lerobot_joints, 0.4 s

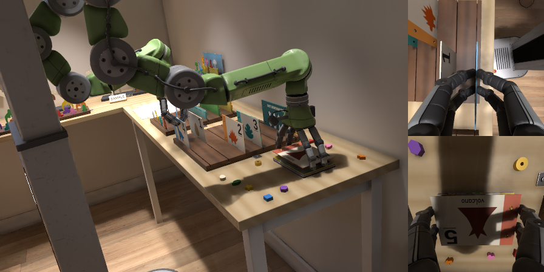R joints 14 -5 50 49 140 118 44, 500 -306 10, -3 0 -100, 15 99 0, 126, tips 19 -80 143, 18 80 143, -18 80 143, -18 -80 143. L joints -1 -48 63 90 71 -135 49, 333 105 83, -3 -34 -94, -99 14 -2, 0, tips 18 7 146, 18 -7 146, -18 -6 146, -18 7 146. Torso joints 728. Base. Camera -174 -1024 454, 44 83 -34, 85 -51 -16
{"right_j1.pos": 14.4, "right_j2.pos": -4.6, "right_j3.pos": 50.1, "right_j4.pos": 48.8, "right_j5.pos": 140.3, "right_j6.pos": 117.7, "right_j7.pos": 44.5, "right_grip.pos": 100, "right_thumb_x.pos": 18.6, "right_thumb_y.pos": -79.8, "right_thumb_z.pos": 143.1, "right_index_x.pos": 18.4, "right_index_y.pos": 80.0, "right_index_z.pos": 142.9, "right_middle_x.pos": -18.4, "right_middle_y.pos": 80.2, "right_middle_z.pos": 142.7, "right_ring_x.pos": -18.4, "right_ring_y.pos": -80.3, "right_ring_z.pos": 142.8, "left_j1.pos": -1.4, "left_j2.pos": -47.9, "left_j3.pos": 63.4, "left_j4.pos": 90.4, "left_j5.pos": 71.0, "left_j6.pos": -134.5, "left_j7.pos": 48.7, "left_grip.pos": 0, "left_thumb_x.pos": 18.4, "left_thumb_y.pos": 7.0, "left_thumb_z.pos": 146.2, "left_index_x.pos": 18.4, "left_index_y.pos": -6.5, "left_index_z.pos": 146.0, "left_middle_x.pos": -18.4, "left_middle_y.pos": -6.4, "left_middle_z.pos": 146.3, "left_ring_x.pos": -18.4, "left_ring_y.pos": 7.2, "left_ring_z.pos": 146.0, "t1.pos": 728.1, "forward.pos": 0.0, "left.pos": 0.0, "turn_left.pos": 0.0}

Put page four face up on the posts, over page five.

{"right_j1.pos": 14.5, "right_j2.pos": -3.9, "right_j3.pos": 49.0, "right_j4.pos": 47.7, "right_j5.pos": 141.5, "right_j6.pos": 115.4, "right_j7.pos": 45.7, "right_grip.pos": 100, "right_thumb_x.pos": 18.6, "right_thumb_y.pos": -65.9, "right_thumb_z.pos": 148.1, "right_index_x.pos": 18.4, "right_index_y.pos": 57.2, "right_index_z.pos": 150.0, "right_middle_x.pos": -18.4, "right_middle_y.pos": 62.9, "right_middle_z.pos": 148.9, "right_ring_x.pos": -18.4, "right_ring_y.pos": -58.4, "right_ring_z.pos": 149.8, "left_j1.pos": -1.4, "left_j2.pos": -48.9, "left_j3.pos": 65.1, "left_j4.pos": 90.0, "left_j5.pos": 71.3, "left_j6.pos": -135.0, "left_j7.pos": 49.1, "left_grip.pos": 0, "left_thumb_x.pos": 18.4, "left_thumb_y.pos": -6.1, "left_thumb_z.pos": 139.8, "left_index_x.pos": 18.4, "left_index_y.pos": 11.7, "left_index_z.pos": 136.8, "left_middle_x.pos": -18.4, "left_middle_y.pos": 13.8, "left_middle_z.pos": 136.5, "left_ring_x.pos": -18.4, "left_ring_y.pos": -11.1, "left_ring_z.pos": 136.8, "t1.pos": 734.9, "forward.pos": -0.1, "left.pos": -0.1, "turn_left.pos": 0.0}
